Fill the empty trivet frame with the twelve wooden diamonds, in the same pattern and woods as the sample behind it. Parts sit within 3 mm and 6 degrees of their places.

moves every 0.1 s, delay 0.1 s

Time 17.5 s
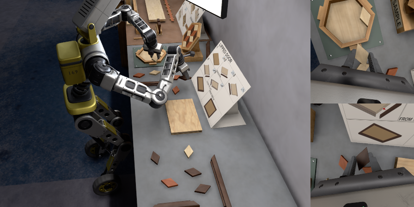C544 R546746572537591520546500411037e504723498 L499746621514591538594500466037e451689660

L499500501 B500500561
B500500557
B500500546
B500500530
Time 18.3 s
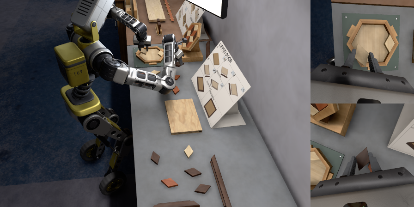C544 R538746604532591528565500424037e514723522 L481746642505591540599500488037e425689668

hold
R500500500 L498503504500503500500
L497506507500506500500
L495508512500510500500
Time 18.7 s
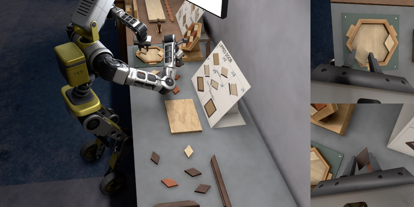C544 R538746603532591528565500424037e514723522 L481746642506591540599500486037e425690669

L494507515500512500500
L493508515500513500500
L494509514500513500500
L496511510500510500500
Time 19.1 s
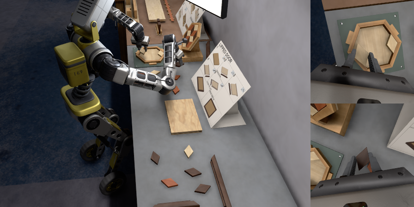C544 R538746603532591528565500424037e514723522 L479750648512591538595500470037e417691673

L497513506500506500500
L499509503
L500503501
hold
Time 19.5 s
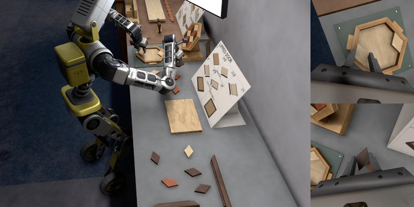C544 R538746603532591528565500424037e514723522 L477754651516591537592500460037e413693676

hold
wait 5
L500502499500501500500
L500504499500502500500
L500505499
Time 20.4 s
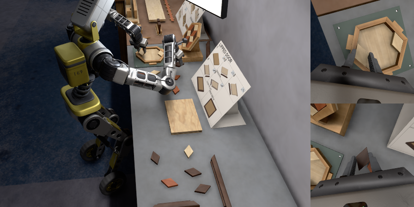C544 R538746603532591528565500424037e514723522 L477755651517591537591500459037e413693676

L500505500
L499505500
L499504500500500500490
L499503500
